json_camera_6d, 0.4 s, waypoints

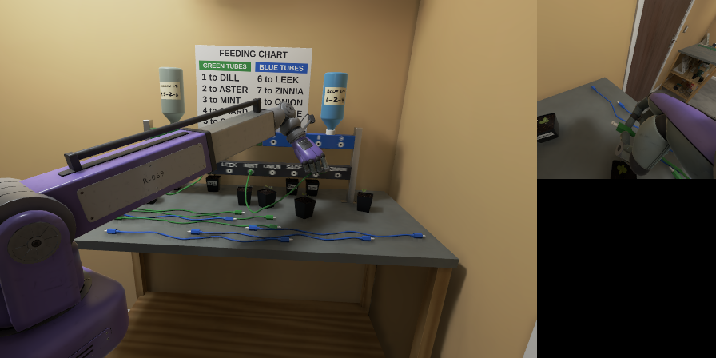R 173 -16 927, 35 81 48, 38 35 -86, 0, tips 18 36 105, 19 57 103, 7 31 72, -7 29 68, -17 29 62. Base. Camera 402, 3 -96 -28
{"arm": {"position": [0.173, -0.016, 0.927], "rotation": [0.858, -0.479, 0.182, 0.377, 0.349, -0.858], "gripper": 0.000, "thumb": [0.018, 0.036, 0.105], "index": [0.019, 0.057, 0.103], "middle": [0.007, 0.031, 0.072], "ring": [-0.007, 0.029, 0.068], "little": [-0.017, 0.029, 0.062]}, "base": [0.000, 0.000, 0.000]}

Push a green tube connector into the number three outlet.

{"arm": {"position": [0.042, -0.085, 0.946], "rotation": [0.699, -0.536, 0.474, 0.693, 0.344, -0.633], "gripper": 0.000, "thumb": [0.020, 0.055, 0.090], "index": [0.023, 0.040, 0.089], "middle": [0.007, 0.031, 0.073], "ring": [-0.008, 0.028, 0.066], "little": [-0.016, 0.030, 0.064]}, "base": [0.000, 0.000, 0.000]}
